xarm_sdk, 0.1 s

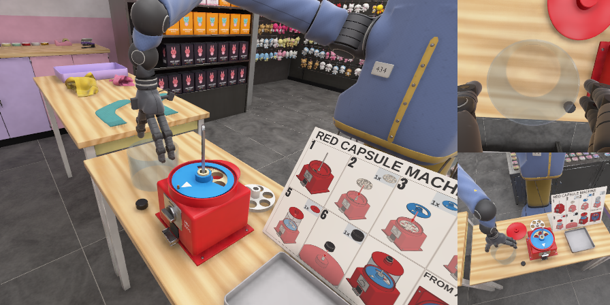R 816 -351 869, 0 0 -100, -11 99 0, 152, tips 0 -95 175, 15 90 177, -15 89 177. Camera 1028 379 1243, -50 -72 -48, -84 55 4
arm.set_servo_cartesian([816.3, -351.1, 868.8, -179.9, 0.0, -173.7])
arm.set_gripper_position(850)
arm.move_thumb(0.0, -95.2, 174.6)
arm.move_index(15.2, 90.4, 176.8)
arm.move_middle(-15.2, 89.2, 176.9)

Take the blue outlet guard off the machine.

arm.set_servo_cartesian([815.8, -350.3, 890.2, -179.9, -0.1, -173.7])
arm.move_thumb(0.0, -92.6, 176.2)
arm.move_index(15.2, 81.4, 177.8)
arm.move_middle(-15.2, 80.2, 177.8)
